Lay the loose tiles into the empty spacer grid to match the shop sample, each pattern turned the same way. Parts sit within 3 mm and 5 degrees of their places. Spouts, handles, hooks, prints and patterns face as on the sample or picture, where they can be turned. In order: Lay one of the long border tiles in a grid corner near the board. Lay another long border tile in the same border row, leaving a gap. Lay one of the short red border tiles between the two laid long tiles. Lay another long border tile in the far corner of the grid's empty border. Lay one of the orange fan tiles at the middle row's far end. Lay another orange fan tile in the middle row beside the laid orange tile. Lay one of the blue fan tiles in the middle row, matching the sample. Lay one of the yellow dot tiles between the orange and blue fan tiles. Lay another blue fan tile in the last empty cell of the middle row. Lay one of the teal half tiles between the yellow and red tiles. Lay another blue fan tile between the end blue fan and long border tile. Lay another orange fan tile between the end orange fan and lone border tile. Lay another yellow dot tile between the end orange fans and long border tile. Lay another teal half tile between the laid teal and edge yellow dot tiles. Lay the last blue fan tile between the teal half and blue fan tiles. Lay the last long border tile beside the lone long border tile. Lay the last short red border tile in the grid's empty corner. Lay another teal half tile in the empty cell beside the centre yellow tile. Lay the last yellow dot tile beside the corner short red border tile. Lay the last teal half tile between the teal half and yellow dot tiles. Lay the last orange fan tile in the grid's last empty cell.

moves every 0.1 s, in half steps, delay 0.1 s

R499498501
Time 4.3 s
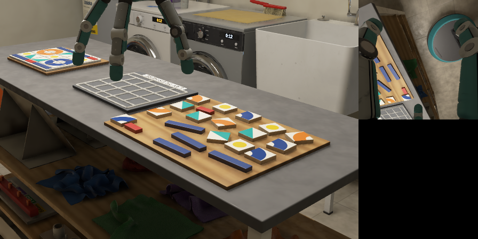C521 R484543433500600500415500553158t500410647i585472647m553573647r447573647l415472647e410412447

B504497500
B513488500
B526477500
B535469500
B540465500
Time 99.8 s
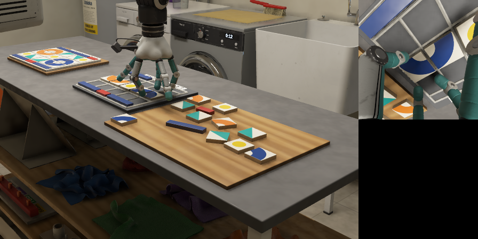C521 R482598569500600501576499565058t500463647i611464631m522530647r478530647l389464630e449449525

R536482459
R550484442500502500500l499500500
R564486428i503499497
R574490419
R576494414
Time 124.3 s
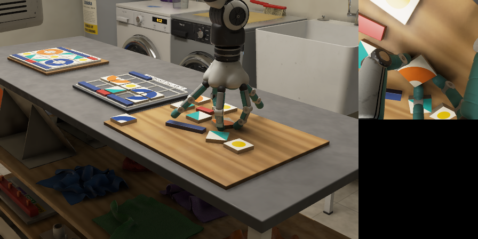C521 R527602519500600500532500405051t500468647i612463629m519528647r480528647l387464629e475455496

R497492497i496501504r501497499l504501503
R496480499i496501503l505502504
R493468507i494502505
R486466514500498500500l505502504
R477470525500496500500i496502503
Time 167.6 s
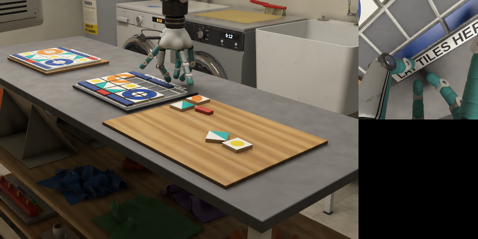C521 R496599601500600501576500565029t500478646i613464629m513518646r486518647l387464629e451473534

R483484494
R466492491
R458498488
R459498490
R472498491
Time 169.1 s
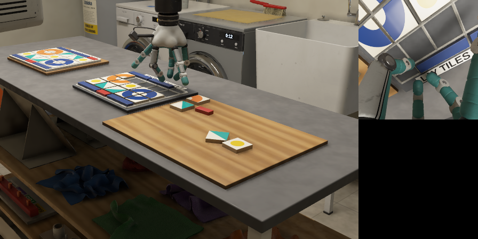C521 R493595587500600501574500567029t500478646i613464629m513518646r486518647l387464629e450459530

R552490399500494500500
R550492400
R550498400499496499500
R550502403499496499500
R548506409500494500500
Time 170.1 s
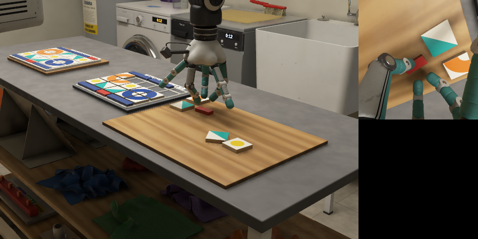C521 R516596543500600501568499573029t500478646i613464629m513518646r486518647l387464629e466451508

hold
hold
hold
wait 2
R497498500
hold
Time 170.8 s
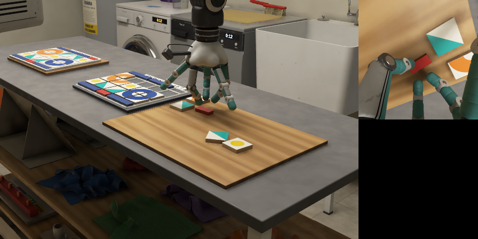C521 R517596542500600500568499573029t500478646i613464629m513518646r486518647l387464629e467451507

R497498500
hold
hold
R499514499500502500500
R500528500500504500500
R500532500
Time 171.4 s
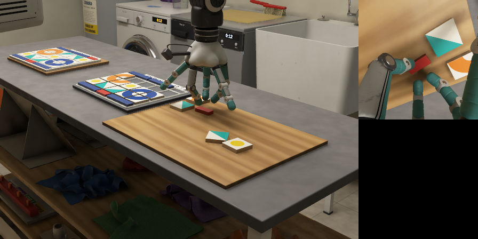C521 R517597542500600500568499573029t500478646i613464629m513518646r486518647l387464629e467452508

R499524499t500501500m499499500r502498499
R497514497t500505500m497497500r504495499
R499504499
Rt500505500m497496500r503496500
Rt500499500m497496500r501500500
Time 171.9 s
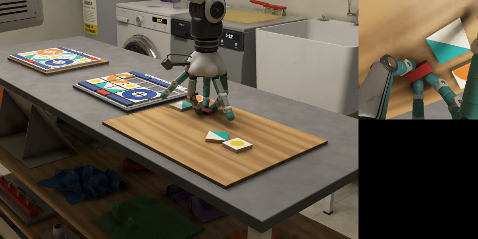C521 R516603542500600500569500572022t500481647i613464629m511516646r489515647l387464629e469456509

Rt500501499m500499499r501499499
Rt500504498i497501503m499498498r502497498l502500501
R499500499i495501504l503501503
R499488499i495501505m499499499r501498499l504501503
R500476500l506502505
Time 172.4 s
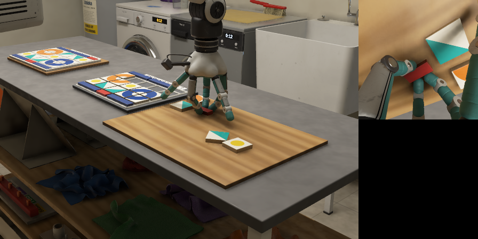C521 R516603543500600500569500572020t500482646i611464631m510515646r490514646l389464631e469456509

R496470507i496501503l505501504
R490470515500502500500m500498499r501497499l505502504
R486472528
R483474539500504500500i497501502l503501502
R475480555
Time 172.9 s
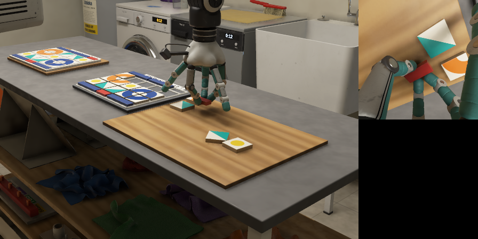C521 R515596546500600500570500572020t500482646i605466636m510515646r490514646l396466636e466452510

R471484565501504501500
R467490577501504501500
R464496583500504500500
R465502582500504500500
R468504576500504500500
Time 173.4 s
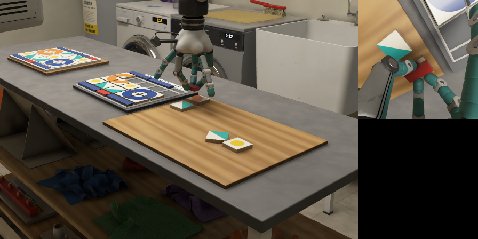C521 R507593565500600500572500569020t500482646i603466637m511515646r490514647l398467638e459453518

R471506565501504501500
R475508552503504500500
R483508539
R488506528500502500500
R493504515500502500500
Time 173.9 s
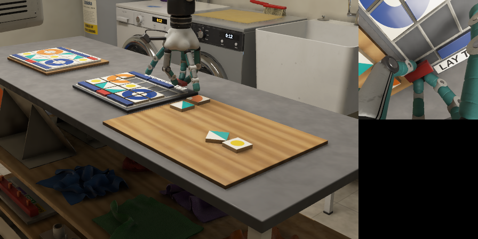C521 R500595581500600500575500566020t500482646i603466637m511515646r490514647l398467638e455459526

R496504507
R499500501
hold
hold
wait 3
R501498496
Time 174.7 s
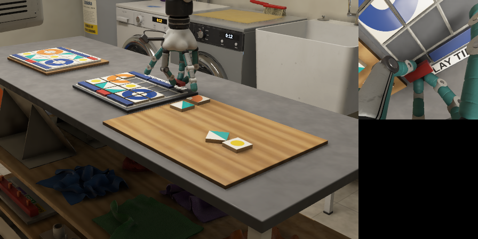C521 R500596584500600500575500566020t500482646i603466637m511515646r490514647l398467638e454461528

hold
R500498497
hold
R499500499
R499508499500498500500
R499516499t500503499m500499500r500497499l501500500
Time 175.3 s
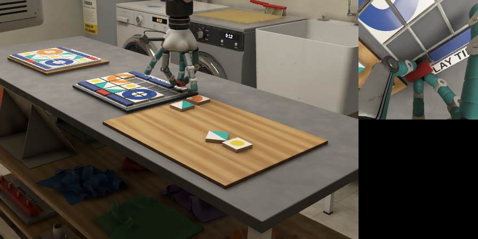C521 R500597584500600500575500566020t500482646i603466637m511515646r490514647l398467638e454461527

R500518497500498500500t500501500r500499500l501500500
R500514497t500499500m500501500r500501500l499500500
R500508497m500501500r500501500l499500500
Rm501501500r499501500
R500500497t500499500m501501500r499501500
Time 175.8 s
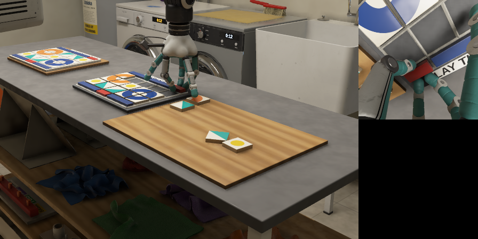C521 R500601584500600500574500567022t500480647i603466637m511516646r490515647l397467637e455464528

Rt500497500m502502500r498502500
Rr498502500
Rm501501500r498503500
Rr498502500
Ri505499496l495498496
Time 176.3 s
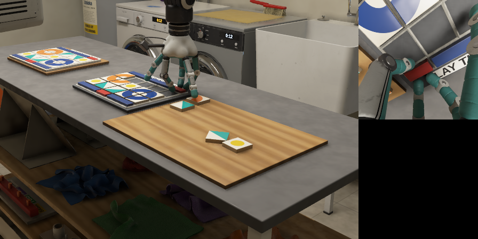C521 R500601584500600500574500567028t500478647i603466637m512518646r488518646l398467638e455464528

R499496499i507498494l492497494
R499484499i508497494m501500500l492497493
R500472497i506498495l494498495
R504470484500494500500i504499497l496499497
R507476468500490500500t500498500m501502500r499501500
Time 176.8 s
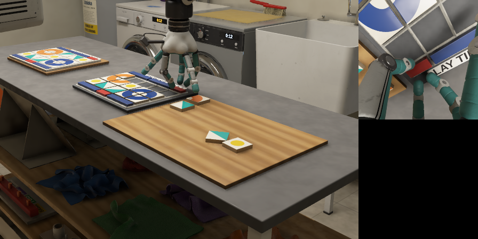C521 R500597584500600500574500567029t500478647i612464630m513518646r487518646l389464631e455462528

R513482448500486500500t500495500i503499497m503505500r497504500l499500499
R519484428500482500500t500492500i502499498m505507500r495507500
R524488407500480500500t500490500m506509500r493509500
R528490394500480500500t500490500m506509501r493509501
R529492390500482500500
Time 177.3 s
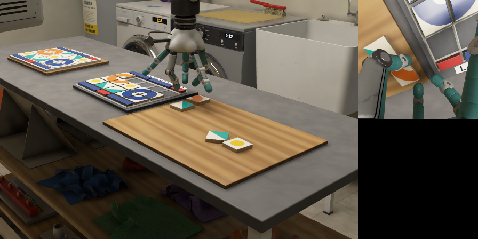C521 R504593566500600500563500578047t500468647i613463629m518525646r482525646l389464631e457453520

R529494390500482500500m503503500r497503500
R526498390500480500500
R526500390500480500500
R528500391499480499500
R528500391499482499500
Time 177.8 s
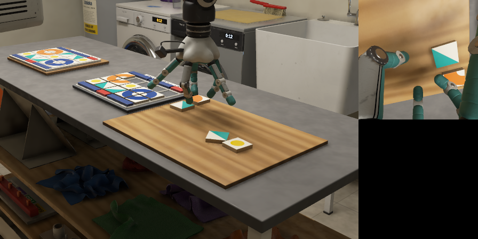C521 R512593537500600501548499588057t500463647i613463629m522530646r478530647l389464631e464446506

R528502391497482500500
R526506393499480501500
R525508400500480500500
R522508411499482499500
R518506429499484499500
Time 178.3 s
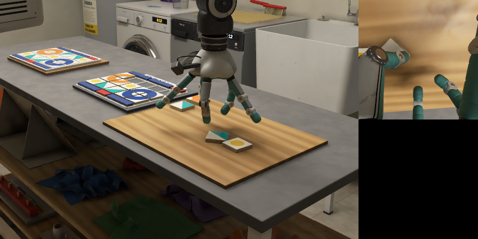C521 R519595509500600501532499595058t500463647i613463629m522530646r478530647l389464631e471444491

R510506448499486499500
R505506468500490500500
R502504484
R500500494
R499498499499500499500
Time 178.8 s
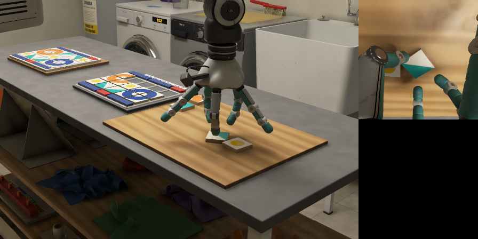C521 R522596499500600501523499597058t500463647i613463629m522530646r478530647l389464631e474445484

hold
hold
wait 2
R497498500
R496498501
hold
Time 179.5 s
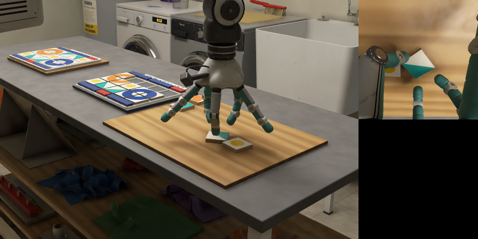C521 R522596499500600500523500597058t500463647i613463629m522530646r478530647l389464631e474445484

hold
hold
R499512499
R500526500
R500530500
R500524500t500502500m499499500r501499500
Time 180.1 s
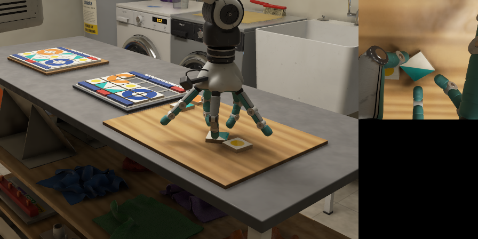C521 R522599499500600500523500597058t500463647i613463629m522530646r478530647l389464631e475447485

R497514500t500506500m497497500r503496500
hold
Rt500505500m497496500r503496500
Rt500501500m500499500r501500500
R499502499t500504498i498501501m499498499r502497499l500500499
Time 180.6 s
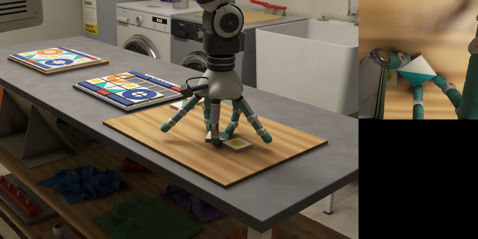C521 R522602500500600500523500597051t500467647i613463629m520528647r480527647l389464631e476450486

Ri496501503l502500501
R497500497t500505498i496502504m498497499r502496499l502501502
R496490499i495502504l501500501
R496478499i494502505
R494470508500498500500
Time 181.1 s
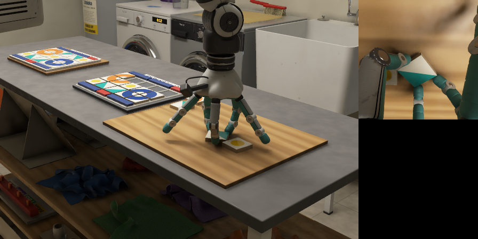C521 R522602500500600500523500597050t500467647i608465634m519527646r481527647l393465634e476449485

R491468517500494500500i496501503l501500500
R484472530500488500500
R477476539500484500500
R470480555500480500500i498501501l504502503
R465484568500478500500
